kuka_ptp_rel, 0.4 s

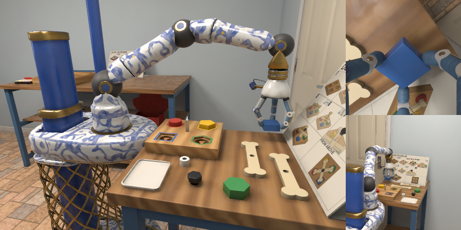R joints -25 54 -41 60 33 76 -31, 652 55 68, 0 -1 -100, 94 34 0, 57, tips 0 -36 146, 31 18 146, -33 19 146. Torso joints 510. Base. Camera 524 -727 336, -26 91 -31, 96 27 -2

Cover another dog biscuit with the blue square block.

PTP_REL {A1 -6.42, A2 -13.43, A3 -5.36, A4 16.14, A5 -4.01, A6 -1.08, A7 -3.12}
GRIP(42.8)
